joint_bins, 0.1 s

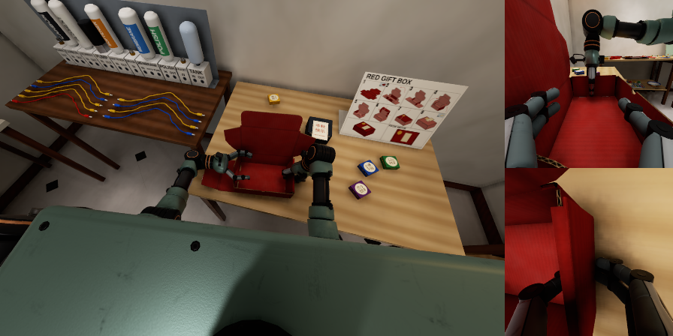R joints 5 -9 93 6 -96 91, 456 -130 22, 4 24 -97, 1 -97 -24, 23, tips 0 -23 146, 12 19 147, -12 15 146. L joints 11 7 60 94 -91 -24, 457 69 94, 3 -100 -6, -100 -3 -9, 86, tips 0 52 146, 12 -50 147, -12 -50 147. Torso joints 756. Base. Camera 116 8 738, 46 5 -89, 12 -99 0

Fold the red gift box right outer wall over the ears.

128 129 128 130 128 128 45 128 128 128 128 128 128 128 127 128 128 128 128 128 128 128 173 128 128 128 128 128 128 128 128 128 128 128 128 128
